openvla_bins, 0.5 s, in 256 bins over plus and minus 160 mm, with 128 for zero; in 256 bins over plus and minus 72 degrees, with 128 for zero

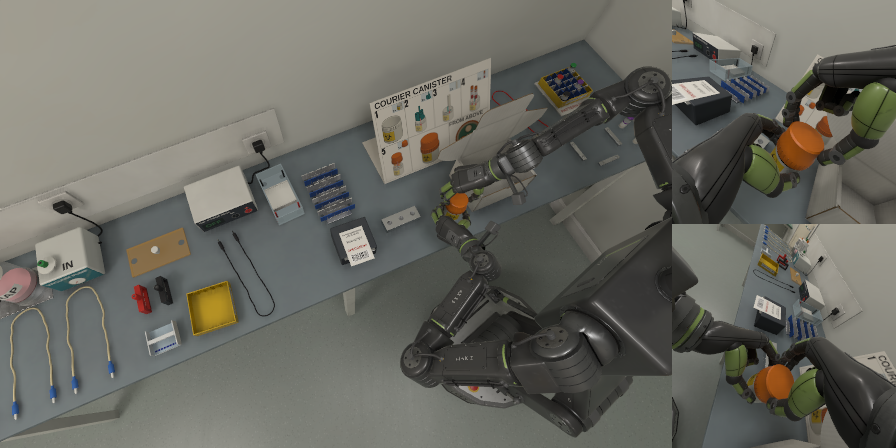R 351 -72 1072, 4 39 92, -100 1 4, 50, tips 16 13 124, 24 77 125, 7 78 126, -10 43 56, -22 42 51. L 352 -41 1119, 33 -54 77, 93 30 -20, 48, tips 15 -15 124, 23 -78 126, 6 -78 125, -10 -43 56, -22 -42 51. Base. Camera 1183, -4 -38 -93

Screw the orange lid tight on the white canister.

130 127 127 135 160 212 94 128 128 128 128 128 128 128 128 128 128 128 128 128 128 128 128 128 128 128 128 128 88 128 128 128 128 128 128 128 128 128 128 128 128 128 128 128 128 128 128
